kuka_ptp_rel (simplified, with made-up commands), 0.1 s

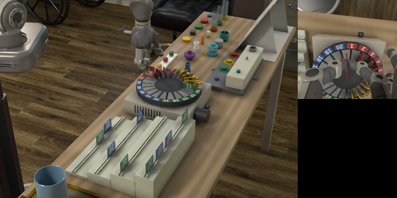R joints -59 47 -52 113 -109 -56 98, 540 170 181, 2 6 -100, 33 94 7, 0, tips 0 -12 175, 30 94 176, 0 9 177, -30 105 172. Torso joints 940. Base. Camera 678 -1537 1104, -6 84 -54, 100 7 0

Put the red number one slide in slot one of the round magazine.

PTP_REL {A1 -0.03, A2 0.50, A3 0.58, A4 0.01, A5 0.62, A6 0.80, A7 -0.06}
